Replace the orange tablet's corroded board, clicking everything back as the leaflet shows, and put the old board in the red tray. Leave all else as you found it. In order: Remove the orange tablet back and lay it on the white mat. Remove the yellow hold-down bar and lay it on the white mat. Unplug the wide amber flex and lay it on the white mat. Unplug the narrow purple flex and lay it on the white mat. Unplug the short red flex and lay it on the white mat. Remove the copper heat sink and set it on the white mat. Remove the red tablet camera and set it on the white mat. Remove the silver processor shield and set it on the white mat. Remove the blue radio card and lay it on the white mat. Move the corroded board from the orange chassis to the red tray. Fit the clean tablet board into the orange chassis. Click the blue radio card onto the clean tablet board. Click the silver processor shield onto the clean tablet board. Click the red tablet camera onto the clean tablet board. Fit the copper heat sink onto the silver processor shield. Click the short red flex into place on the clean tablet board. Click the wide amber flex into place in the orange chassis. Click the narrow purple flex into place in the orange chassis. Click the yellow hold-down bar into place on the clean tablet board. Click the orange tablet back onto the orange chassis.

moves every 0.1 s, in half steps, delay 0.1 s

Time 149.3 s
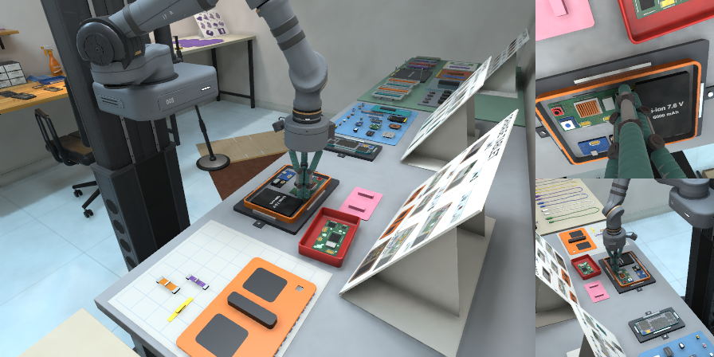C531 R523618420500600499494499400003e487498423

R498518500
hold
hold
hold
R498520500
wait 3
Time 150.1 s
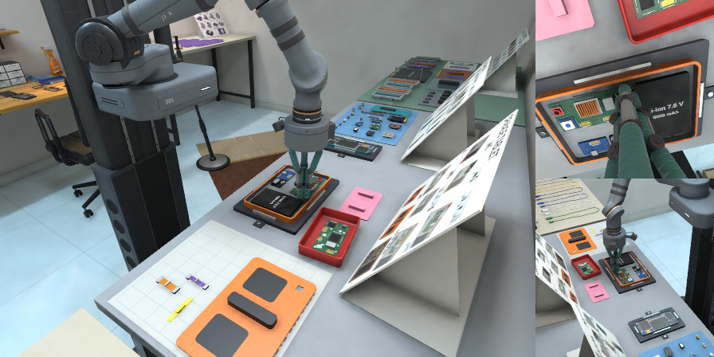C531 R523618420500600499494499400003e487499423

R500512500
R500504502
R500500502
R500498502
hold
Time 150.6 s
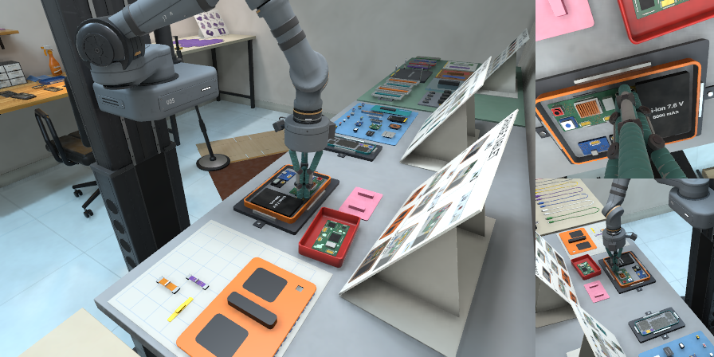C531 R523618420500600499494499400003e487498423

R500500502
hold
hold
hold
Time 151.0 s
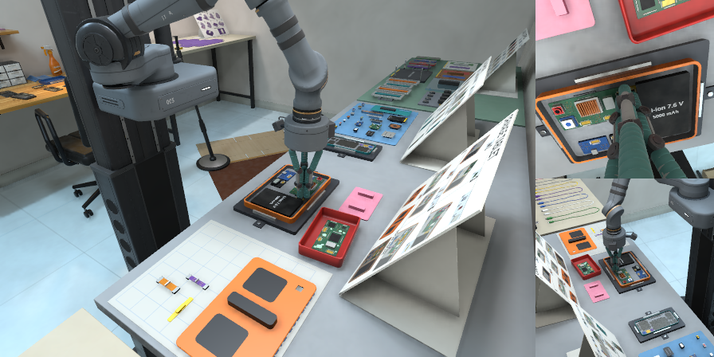C531 R523618421500600500494500400003e486498423

R500496500
R500490500
R500494500
R500502498
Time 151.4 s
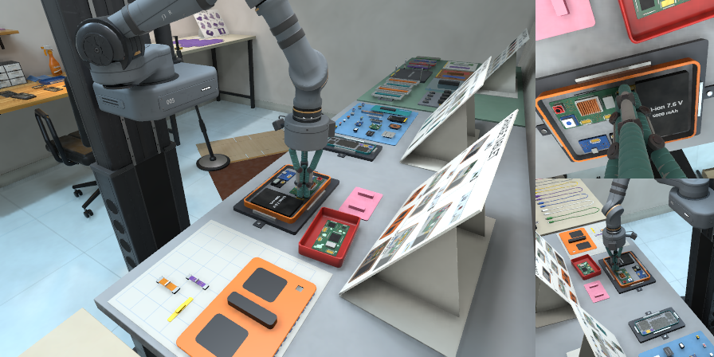C531 R523617421500600500494500400003e486497423

R500510498
R500514498
R500514500
R500516498
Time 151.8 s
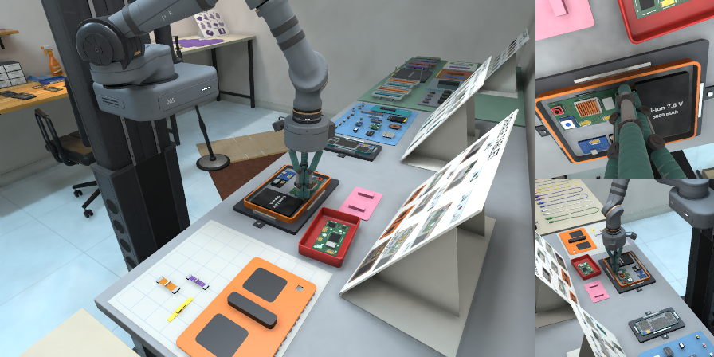C531 R523618420500600500494500400003e486498423

R498516499
R498516499
hold
hold
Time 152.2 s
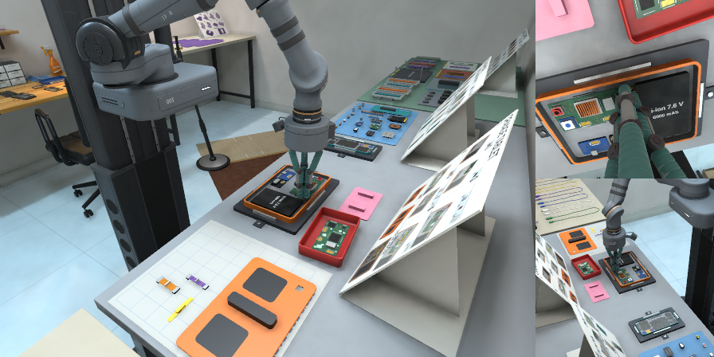C531 R523618420500600500494500400003e487499423

hold
R498516499499500502500
hold
R498516499499500502500
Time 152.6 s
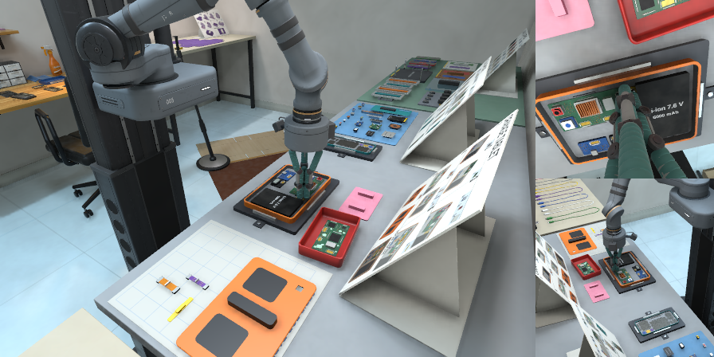C531 R523618420500600499494499400003e487499423

hold
hold
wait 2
R500512498500500500500
R500508500
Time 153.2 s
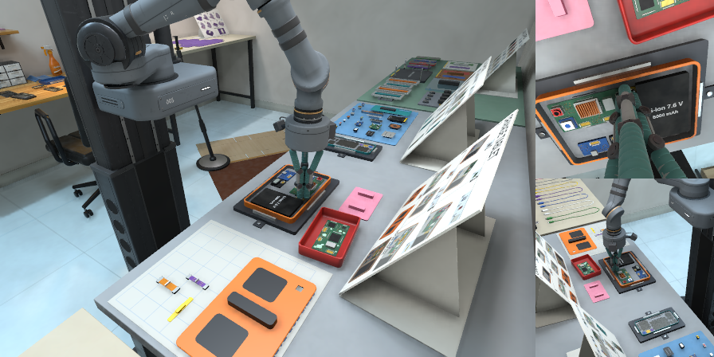C531 R523619420499600499494498400003e487499423

R500504500
R500502500
R500500500
R500498500
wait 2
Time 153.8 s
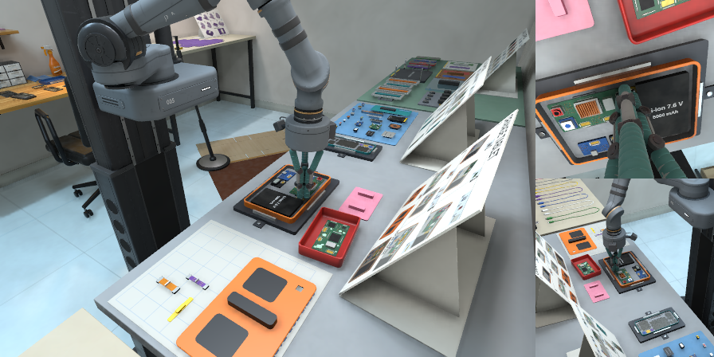C531 R523618420499600499494499400003e487498423

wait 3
R500498500500500500510
R500500500500500500504
hold
hold
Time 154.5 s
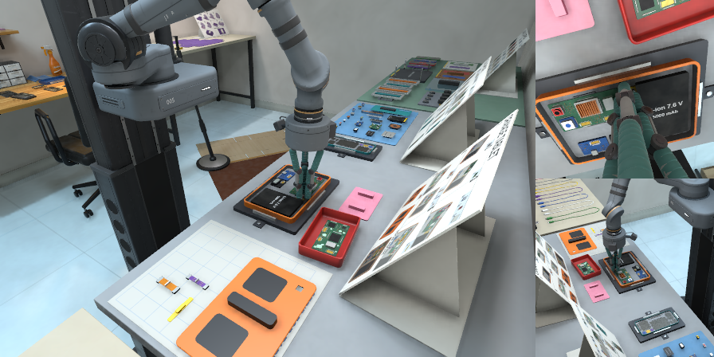C531 R523618420499600499494499400010e487498423

R500500500
R500496500
R500484500
R497470497500502500500
R476460477500516500500
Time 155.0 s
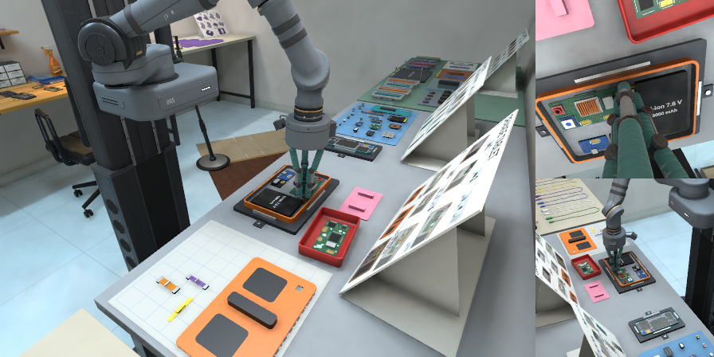C531 R523617420499600499494499400010e487497423

R450458454500532500500e446466471
R427468435500544500500e434468462
R414478423500550500500e432472454
R414486420500554500500e433476452
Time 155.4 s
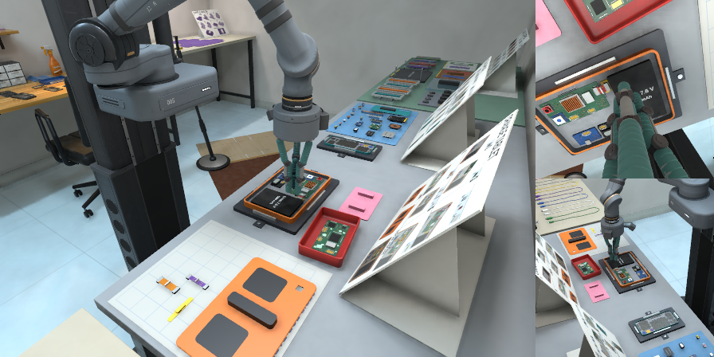C531 R514609412499600499473498404010e476490418

R414492420500556500500e433486450
R411496418500556500500e433490452
R409498417500556500500e435494451
R411500416500556500500e437498451
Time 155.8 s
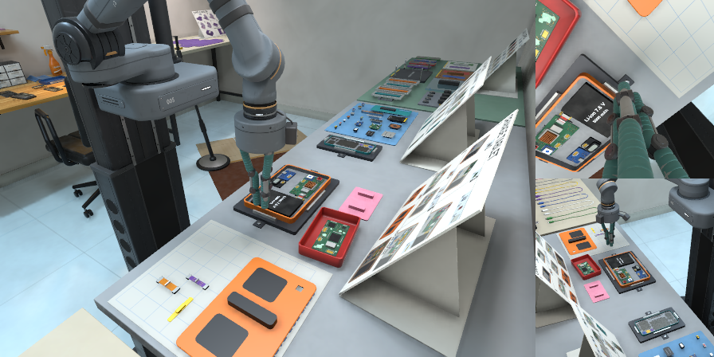C531 R495607394500600499437499422010e462486408

R411504418500554500500e438500453
R412508420500554500500e438508453
R413512418500556500500
R413516418498556500500
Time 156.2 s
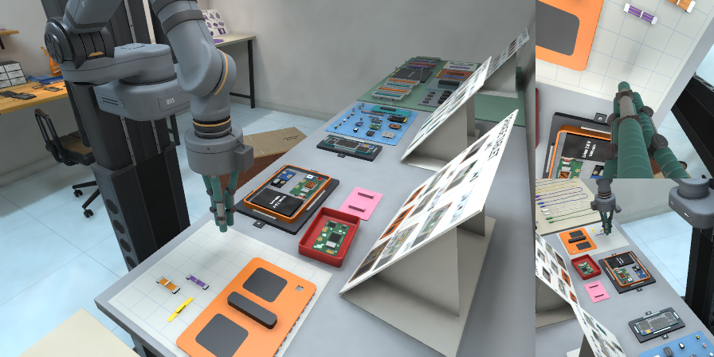C531 R476607376500600500411500455010e448486398

R416522421498552500500
R424530429498546500500
R435536439498540500500
R456536461498528500500
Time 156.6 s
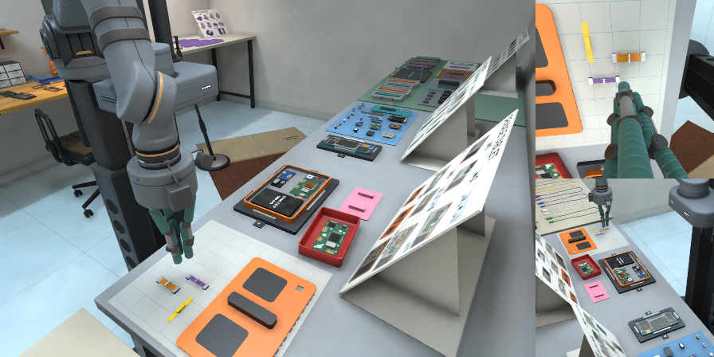C531 R458612359500600500400500492010e436491387

R479530480498514500500
R494518493
hold
R500500500500500500500
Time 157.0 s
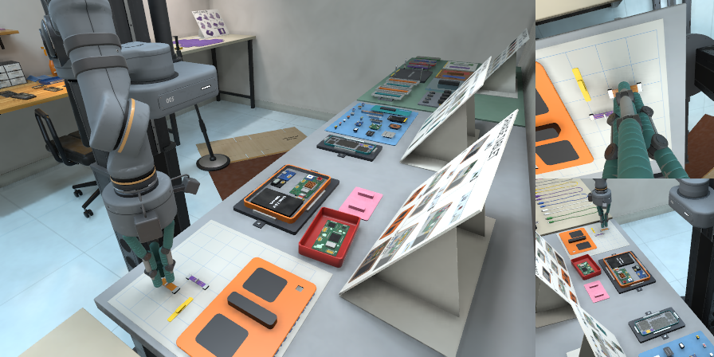C531 R452618353500600500400500506010e433496382

hold
hold
R500510500500502502500
R500518502
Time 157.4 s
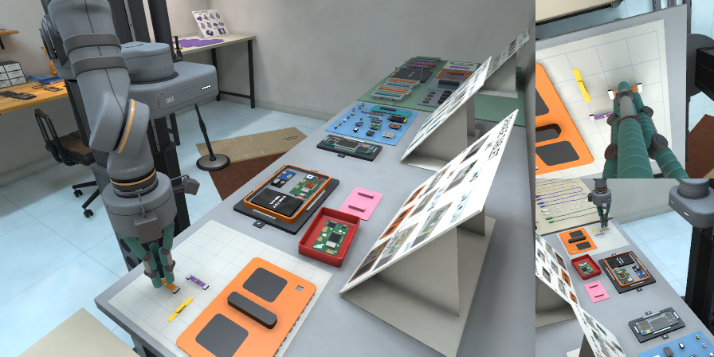C531 R452618353500600500400500506010e433496382

R500520500500502500500
R502514500
R500508500
hold
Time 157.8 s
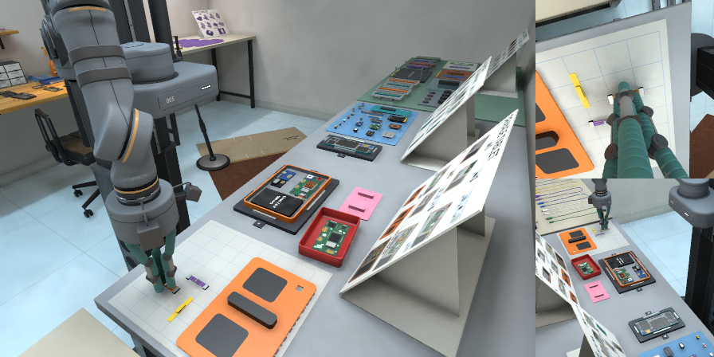C531 R452622353500600500400500508010e434499380

hold
R500500500500500500490
hold
hold
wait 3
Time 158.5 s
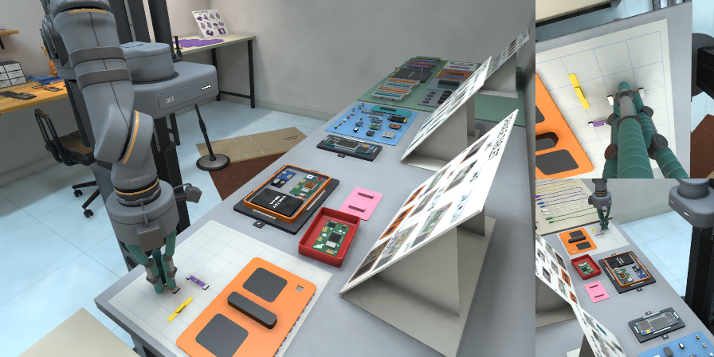C531 R452622353500600500400500508009e434499380

hold
hold
hold
hold
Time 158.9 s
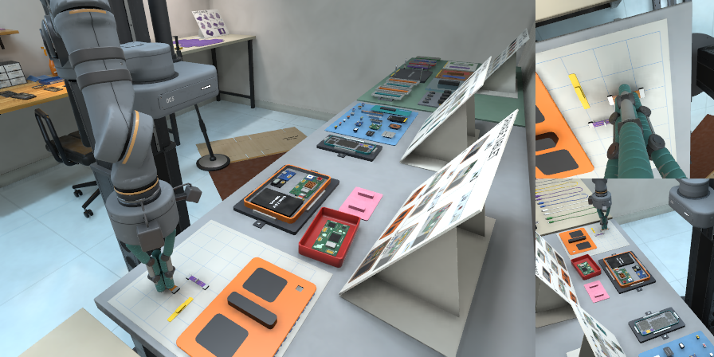C531 R452622353500600500400500508003e434499380

hold
R500494500
R500488500
R500480500
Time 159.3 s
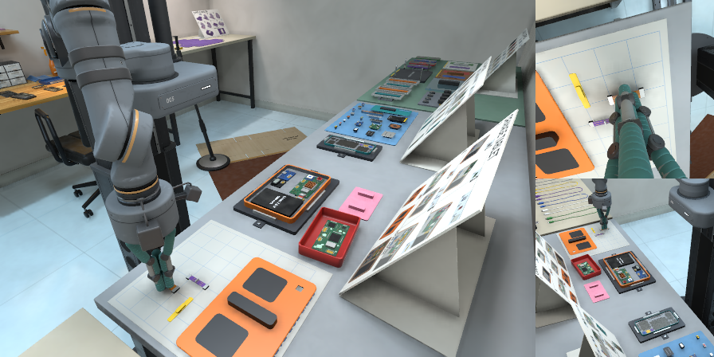C531 R452621353500600500400500508003e434499380

R500476500
R500482500
hold
hold
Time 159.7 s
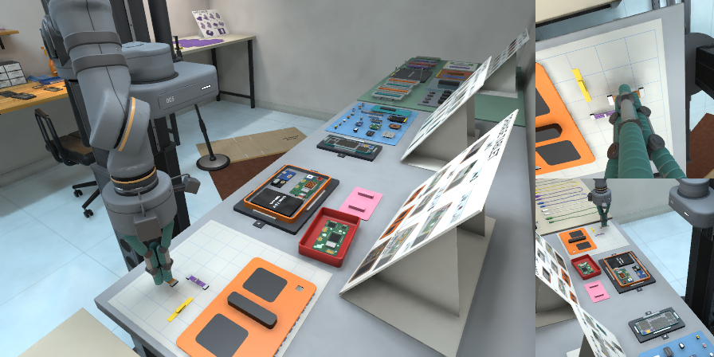C531 R452617354500600500400500508003e433495382

hold
R508486506
R517472521
R536464547e514470542
R554466572
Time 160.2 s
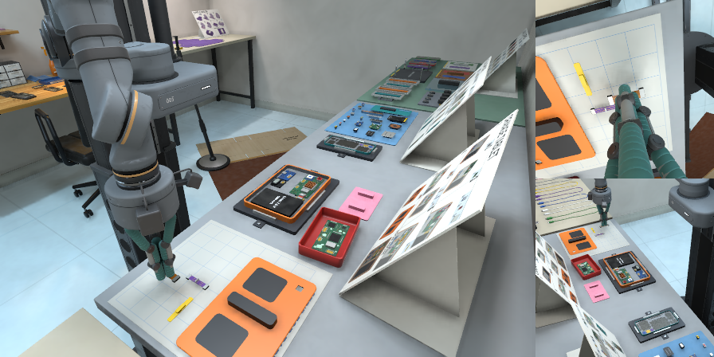C531 R453615355500600500400500508003e434493384

R568472591
R576478599
R579486601
R579490603
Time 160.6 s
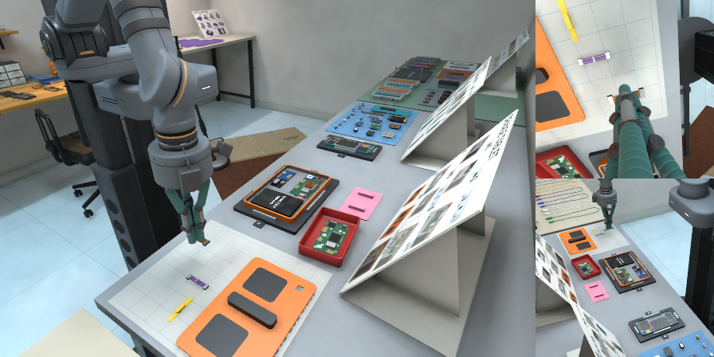C531 R467608373500600499400500508003e442486396

R579494603
R580496605e551498562
R579498603e551506560
R582500604e555508559
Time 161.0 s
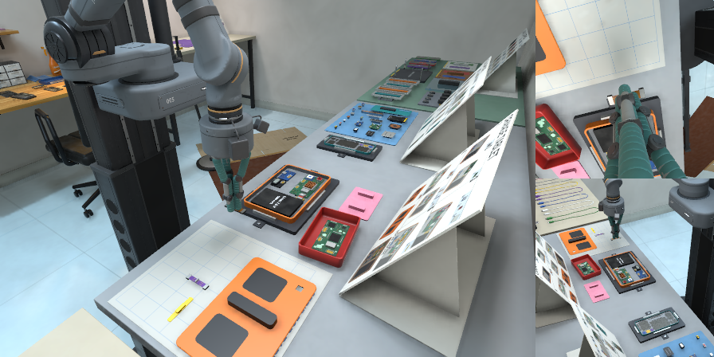C531 R484607396500600500400500508003e454484409

R579504603e553514560
R581508602500498500500e557520561
R579512603
R577518601
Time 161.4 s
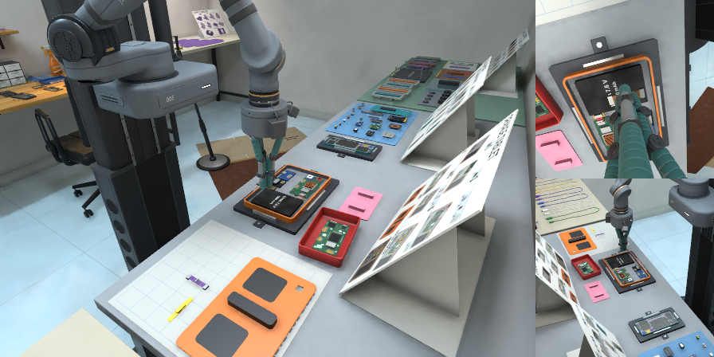C531 R501607418499600500400499507003e466487423

R576522595
R565528584
R544530556
R525528529
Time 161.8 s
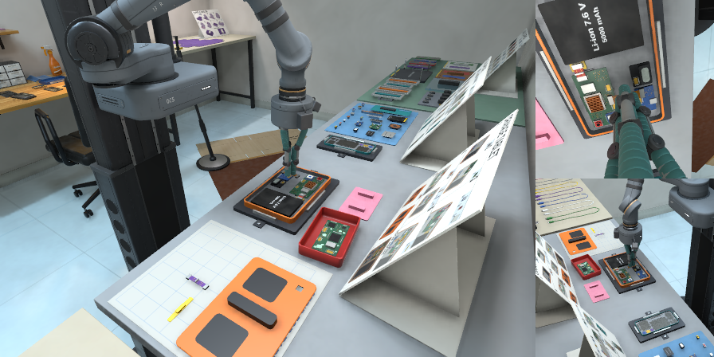C531 R517612439499600499400499507003e479493435

R511518510
R502506501
hold
hold
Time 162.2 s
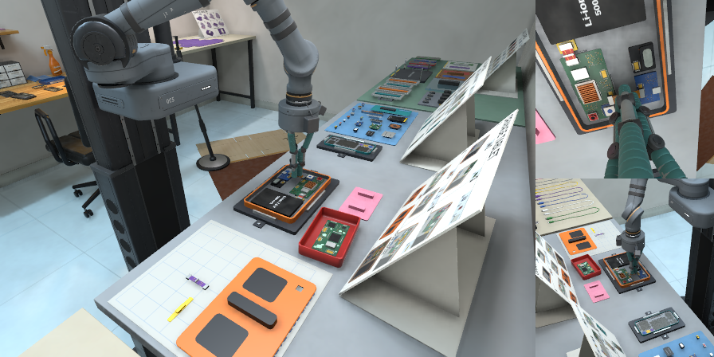C531 R520616443500600500400500507003e483497437

R500506500500498500500
R498512500500496500500
R498514500
R500514500
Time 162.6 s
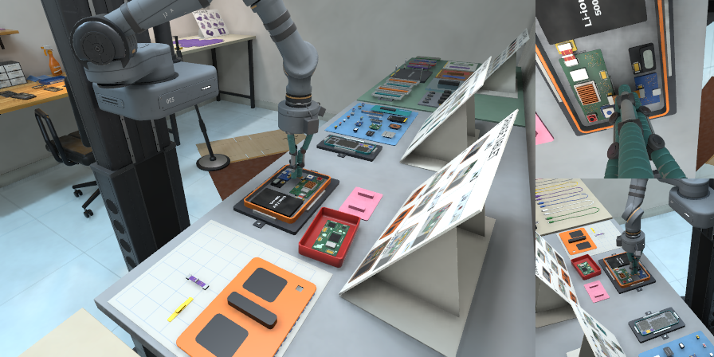C531 R520617443500600500400500505003e483498437

R500514498
R498516499
R498516499500500500500
hold
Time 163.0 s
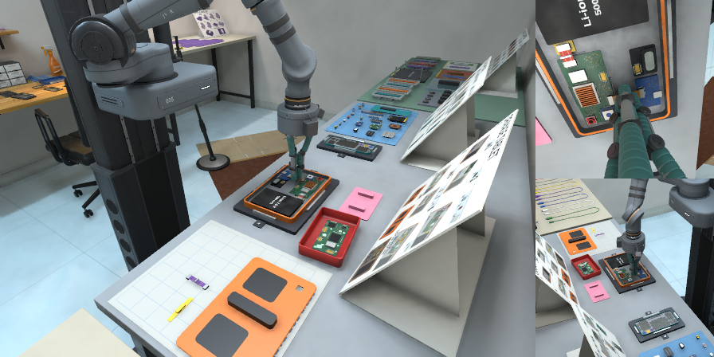C531 R520619443501600500400500505002e483499437

hold
hold
R498510499499500502500
R500506500
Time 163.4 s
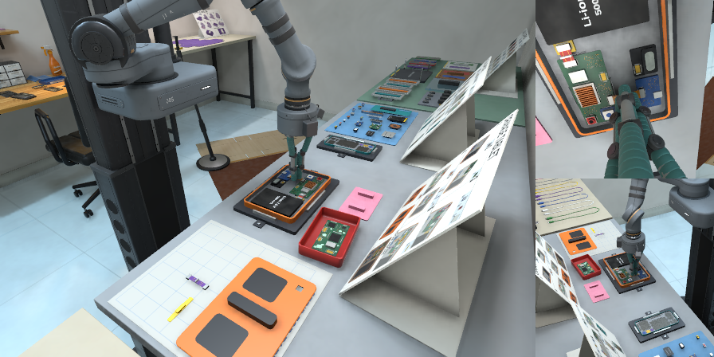C531 R520619443501600500400501505002e483499437

R500502500
R500500500
R500498500
hold
R500500500
hold
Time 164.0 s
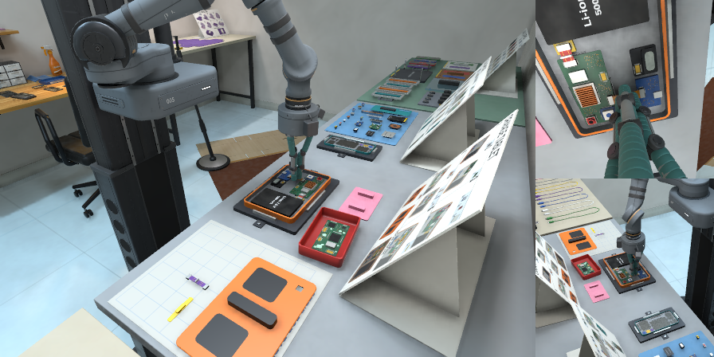C531 R520618443500600500400500505003e483499437

hold
R500500500500500500510
R500500500500500500506
hold
hold
